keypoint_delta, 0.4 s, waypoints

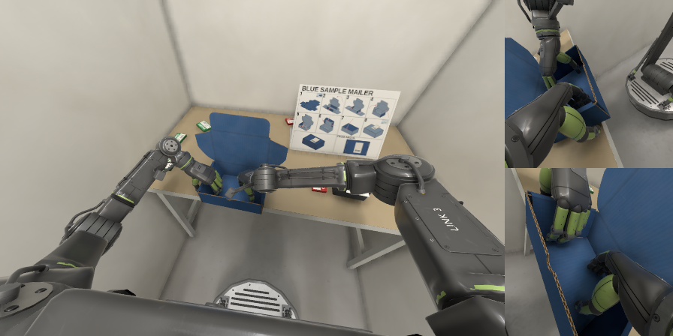R -23 568 373, -1 100 0, -44 -1 90, 70, tips 15 3 124, 21 89 125, 4 89 124, -12 90 122, -28 92 108. L -174 562 365, 1 99 -10, -99 3 16, 45, tips 15 -17 125, 21 -76 125, 4 -77 126, -12 -78 122, -27 -80 109. Base. Head 7 49. Camera 585, 0 75 66, 100 0 0

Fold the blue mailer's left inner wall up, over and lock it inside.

R501516498502499500505502491t500502500i501499500m500499501l499501500 L499501502505500499494500501t500494500i500505500m500502499r500505500l500506500 B500500500
